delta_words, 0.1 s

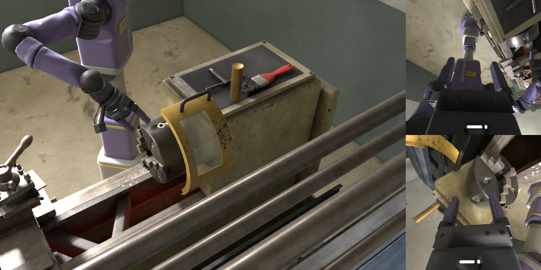R -178 813 916, 63 78 -6, -76 63 15, 57. L -23 537 1296, 0 100 0, -18 0 -98, 68. Camera 2093, 1 68 73, 100 -1 0

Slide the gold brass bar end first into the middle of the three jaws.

R right 17 up 18 away 16 tipnear 8 ccw 5 open 11 L right 1 near 1
